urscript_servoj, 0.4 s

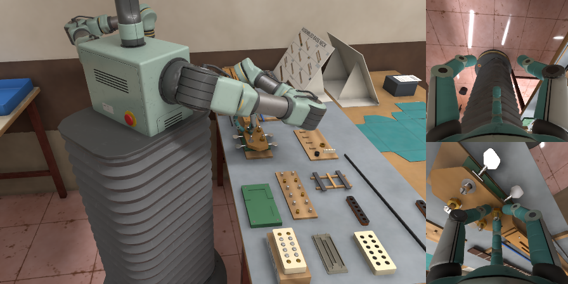R joints 64 33 -73 122 -159 132 153, 407 -132 55, 4 -4 -100, 48 88 -1, 24, tips 0 -20 146, 17 10 147, -17 10 147. L joints 87 74 -76 122 -128 123 -4, 380 373 188, 0 -1 -100, 98 -18 0, 80, tips 0 48 147, 42 -24 146, -41 -24 146. Torso joints 371. Base. Camera -516 -736 709, 64 54 -55, 64 -77 -2
servoj([1.1119, 0.5755, -1.2730, 2.1212, -2.7795, 2.3057, 2.6637]) # right
rq_move(212) # right
set_thumb([0.000, -0.020, 0.146]) # right
set_index([0.017, 0.010, 0.147]) # right
set_middle([-0.017, 0.010, 0.147]) # right
servoj([1.5238, 1.2848, -1.3316, 2.1280, -2.2254, 2.1504, -0.0762]) # left
rq_move(111) # left
set_thumb([0.000, 0.048, 0.147]) # left
set_index([0.042, -0.024, 0.146]) # left
set_middle([-0.041, -0.024, 0.146]) # left
set_torso([0.371])
set_base([0.000, 0.000, 0.0000])

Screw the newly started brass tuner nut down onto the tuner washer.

servoj([1.2805, 0.5994, -1.4613, 2.1276, -2.5573, 2.0784, 2.1286]) # right
rq_move(210) # right
set_thumb([0.000, -0.021, 0.146]) # right
set_index([0.018, 0.010, 0.147]) # right
set_middle([-0.018, 0.010, 0.147]) # right
servoj([1.5248, 1.2848, -1.3314, 2.1278, -2.2251, 2.1513, -0.0768]) # left
set_middle([-0.042, -0.024, 0.146]) # left
set_base([0.000, 0.000, 0.0002])
